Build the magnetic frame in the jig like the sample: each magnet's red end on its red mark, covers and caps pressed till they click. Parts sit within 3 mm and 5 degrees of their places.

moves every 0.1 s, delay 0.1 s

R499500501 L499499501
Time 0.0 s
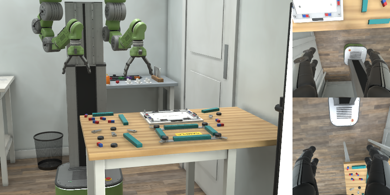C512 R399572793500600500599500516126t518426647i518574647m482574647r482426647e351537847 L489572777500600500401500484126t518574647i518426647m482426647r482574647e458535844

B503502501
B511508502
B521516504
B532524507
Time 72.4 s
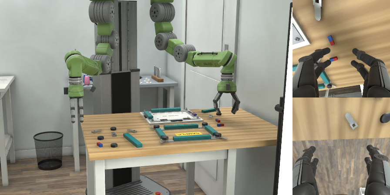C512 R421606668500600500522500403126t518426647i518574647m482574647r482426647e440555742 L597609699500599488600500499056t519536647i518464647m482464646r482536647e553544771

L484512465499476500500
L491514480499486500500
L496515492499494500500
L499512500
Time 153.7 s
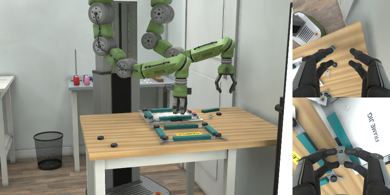C512 R545613702499600500528501596015t518484630i518515630m482513629r482488629e477559736 L611596771500600500599500483042t519529647i518472647m482472646r482529646e542549802

R549502518500516499500
R537504514500512498500
R521506508500507498500
R509506503500504498500
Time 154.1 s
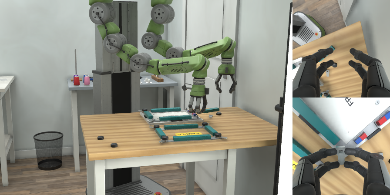C512 R567614710498600500550501587015t518484630i518515630m482513629r482488630e494552735 L611596771500600500599500483042t519529647i518472647m482472646r482529646e542549802

R502505500
R499503499
hold
R499500500
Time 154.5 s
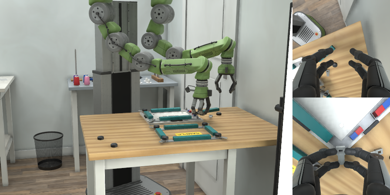C512 R570617711500600500553500585015t518484630i518515630m482513629r482488630e496551735 L611596771500600500599500483042t519529647i518472647m482472646r482529646e542549802

hold
hold
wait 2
R498499500
hold
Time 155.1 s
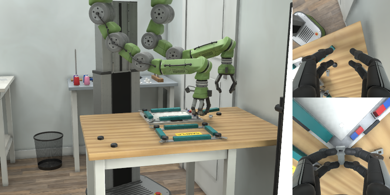C512 R570617711500600500553500585015t518484630i518515630m482513629r482488630e496551735 L611596771500600500599500483042t519529647i518472647m482472646r482529646e542549802

R498499500
hold
Rt500507496i500488493m500491496r500510496
hold
R499500500499501498500
R500502500498502495500
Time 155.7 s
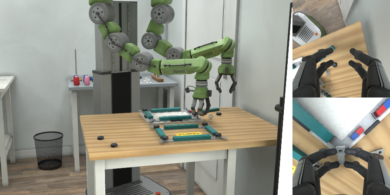C512 R569617711500600500553500585015t518484629i518515630m482514630r482488630e496551735 L611596771500600500599500483042t519529647i518472647m482472646r482529646e542549802

R500504501497502494500
R499505501498501496500
R499507500499500498500
R499507500
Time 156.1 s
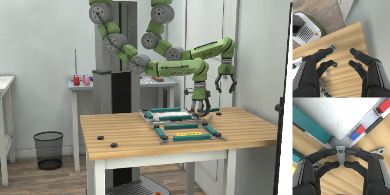C512 R570619711507600496555499584015t518484629i518515630m482514630r482488630e492555737 L611596771500600500599500483042t519529647i518472647m482472646r482529646e542549802

R499505500
R499503500
hold
hold
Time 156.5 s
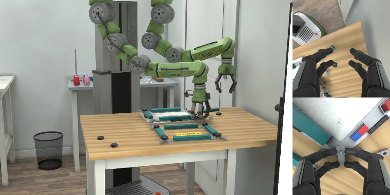C512 R570621711507600496554499584015t518484629i518515630m482514630r482488630e492555737 L611596771500600500599500483042t519529647i518472647m482472646r482529646e542549802

hold
Rt500504498i500493497m500495498r500505498 L496500499500503500500t500503500i500496500m500496500r500503500
Rt500499500i500499500m500499500r500501500 L493503498500507500500
Ri500501500m500501500r500499500 L484509495500518500500i500497500r500503500
Rt500498500i500502500m500502500r500498500 L474515491500529500500
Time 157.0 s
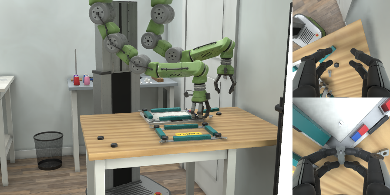C512 R570621711507600496554499584016t518483630i518515630m482514630r482488630e492555737 L610597770500600500598500478046t519531647i518469647m482469646r482530647e541550802

Rt500498500i500502500m500503500r500497500 L467521488500537500500
Rt500497500i500503500m500504500r500497500 L464525488500540500500
Rt500495500i500506500m500507500r500492500 L468526489500536500500
R499500500t500497501i500505500r500492500 L476526492499528500500
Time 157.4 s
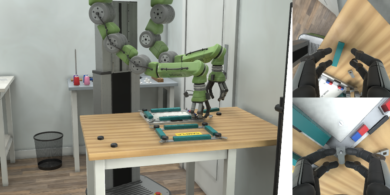C512 R570621711507600496554499584022t518480630i518518630m482517630r482485631e492555737 L596607765500600501570501428048t519532647i518468647m482468646r482532646e532556805

Ri500503500 L485522495499517500500
R499499500r500497500 L493518498500508500500
R499494501 L498512499
R499488501 L499508500
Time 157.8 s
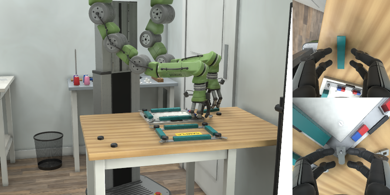C512 R570621711507600496554499584028t518478630i518522630m482522630r482478631e492555737 L591615763500600500552500415048t519532647i518468647m482468646r482532646e528561807

R498479500
R496473498500501500500
R488472494501503500500
R479475489501506500500 L498499500
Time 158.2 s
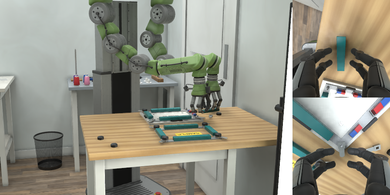C512 R569612710508600496555499583028t518478631i518522630m482522630r482478631e492555737 L591617763500600500552500415048t519532647i518468647m482468646r482532646e528561807

R465484481501509500500
R454492473501512500500e471509496
R448498470501514501500e467509496 L499499500e501504499
R445499469501515501500e469509497
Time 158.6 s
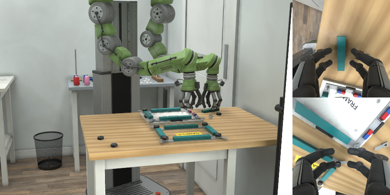C512 R554606701508600496567497574028t518478631i518522630m482522630r482478631e482558736 L591617763500600500552500415048t519532647i518468647m482468646r482532646e528561807

R444501469501516501500e470510498
R445500468501516501500e472507498
R445501468501515501500e474504498 Le500500500
R445501468500515501500
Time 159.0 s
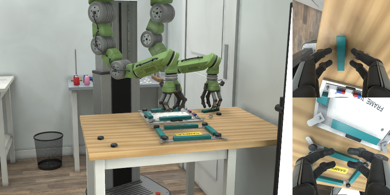C512 R530606687507600497582496557028t518478631i518522630m482522630r482478631e468562735 L591617763500600500552500415048t519532647i518468647m482468646r482532646e528562807

R445501468501515502500
R445500468501515502500
R445500468501515501500
R445501469501515501500
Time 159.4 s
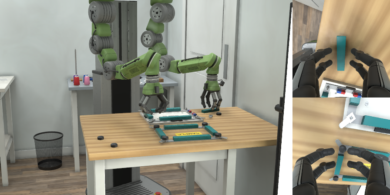C512 R507606674505600497593496538028t518478631i518522630m482522630r482478631e459563734 L590617763500600500552500415048t519532647i518468647m482468646r482532646e528562807

R445500469501516502500
R445500469500516502500
R445500468500515502500
R445500468501515502500
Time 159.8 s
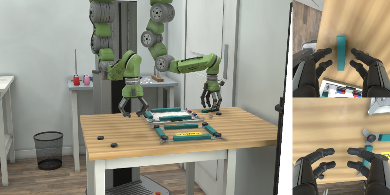C512 R484606660504600498599497515028t518478631i518522630m482522630r482478631e453563731 L590617763500600500552500415048t519532647i518468647m482468646r482532646e528562807

R445499468501515502500
R445499468500515502500
R445500469500515502500
R447500470501515501500
